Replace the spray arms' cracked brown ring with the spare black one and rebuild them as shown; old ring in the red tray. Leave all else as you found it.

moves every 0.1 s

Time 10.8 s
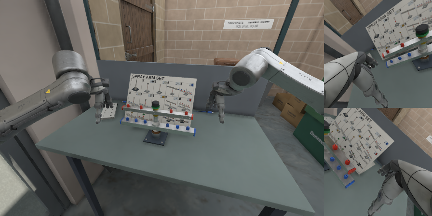C528 R556573376500600500495500600104t509490633i525612635m507613635r489613631e626550305 L437569370500600500505500400104t509510633i525388635m507387635r489387631e372561301 E497529

R500499499 L500499499
R500498499 L500497499
R500494499e499496502 L500493499e501495501
R500487499e499489502 L500488499e501490501
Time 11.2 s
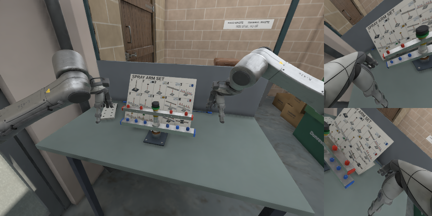C529 R556573376500600500495500600104t509490633i525612635m507613635r489613631e626551305 L437569370500600500505500400104t509510633i525388635m507387635r489387631e373562301 E497529

R499482498e499483501 L500483498e501484500
R499478498e499480501 L500478498e501480501
R500473499e498478502 L499473499e502477502
R500471499e498477502 L499471499e502475502
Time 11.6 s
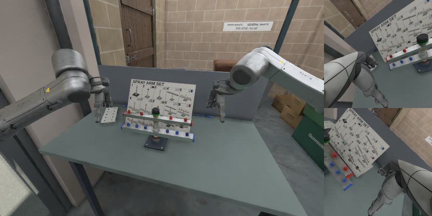C528 R556572376500600500495500600104t509490633i525612635m507613635r489613631e626550305 L437568370500600500505500400104t509510633i525388635m507387635r489387631e373562302 E497529

R500472499e498476502 L500472499e502476502
R500476499e498478502 L500476499e501478501
R500479499e499481502 L500480499e501480501
R499478499e498480502 L500478499e501479501
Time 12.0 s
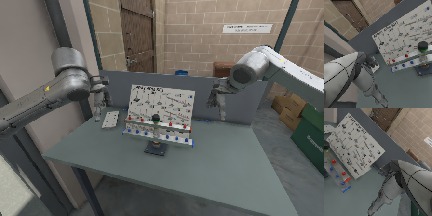C528 R556572376500600500495500600104t509490633i525612635m507613635r489613631e626550306 L437568370500600500505500400104t509510633i525388635m507387635r489387631e373561302 E497529

R499479499e499481502 L500480498e501481501
R500479499e499481501 L499479498e501481500
R500477499e499479501 L499477499e501479501
R500479498e499481502 L500479499e501481501
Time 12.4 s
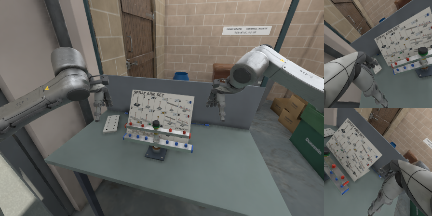C528 R556571376500600500495500600104t509490633i525612635m507613635r489613631e626549305 L437567370500600500505500400104t509510633i525388635m507387635r489387631e373560302 E497529

R500479498e498482502 L500479498e502481501
R500479499e498480502 L500478499e501479500
R500476499e498478502 L500477499e501478501
R499478499e498480502 L500479498e501481501
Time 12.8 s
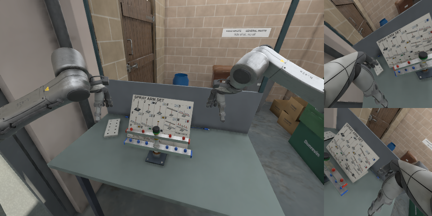C528 R556571376500600500495500600104t509490633i525612635m507613635r489613631e626550305 L437568370500600500505500400104t509510633i525388635m507387635r489387631e373561301 E497528

R499480499e498482502 L500480498e502483501
R500479499e499481502 L499479499e501481501
R500480498e499480501 L499480499e501480500
R500484498e499483501 L500484499e500482499
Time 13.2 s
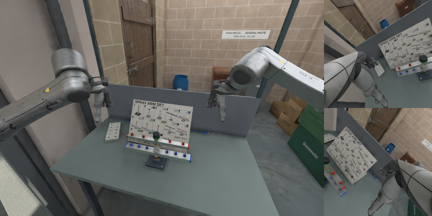C528 R556573376500600500495500600104t509490633i525612635m507613635r489613631e626550305 L437569370500600500505500400104t509510633i525388635m507387635r489387631e372562301 E497529

R500489498e499488501 L500489498
Re498496502
hold
L500498500
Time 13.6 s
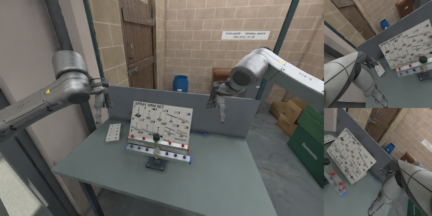C528 R556573376500600500495500600104t509490633i525612635m507613635r489613631e626549305 L437569370500600500505500400104t509510633i525388635m507387635r489387631e372561301 E497529

hold
hold
B500501499
B502507494
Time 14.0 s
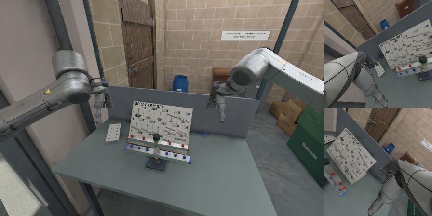C528 R556573376500600500495500600104t509490633i525612635m507613635r489613631e626549305 L437569370500600500505500400104t509510633i525388635m507387635r489387631e372561301 E497529

B507519484
B512532472
B517544462
B520552455
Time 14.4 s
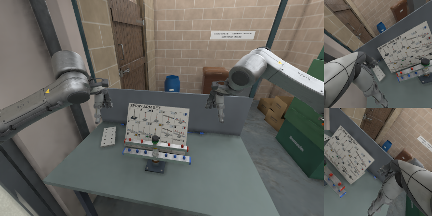C528 R555573377500600500495500600104t509490633i525612635m507613635r489613631e626549307 L436569370500600500505500400104t509510633i525388635m507387635r489387631e373561298 E497529

B522557450
B523557450
B522554452
R502499499 B519547458
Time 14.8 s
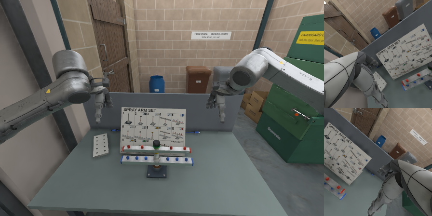C528 R556573376500600500495500600104t509490633i525612635m507613635r489613631e628549306 L438569370500600500505500400104t509510633i525388635m507387635r489387631e374561298 E497529

B514538467
B509526477
B504512489
hold
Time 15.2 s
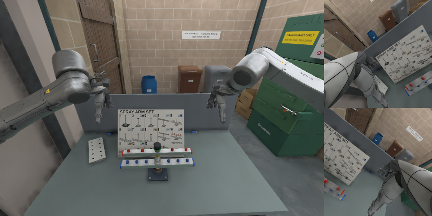C529 R556573376500600500495500600104t509490633i525612635m507613635r489613631e628549304 L438569370500600500505500400104t509510633i525388635m507387635r489387631e374560301 E497529

hold
hold
hold
hold
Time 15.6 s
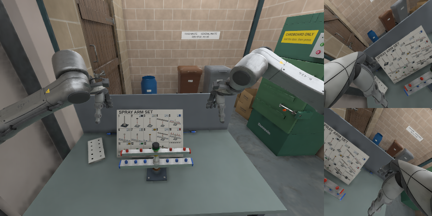C528 R556573376500600500495500600104t509490633i525612635m507613635r489613631e626549305 L437569370500600500505500400104t509510633i525388635m507387635r489387631e372561301 E497529

hold
hold
R501499498
hold
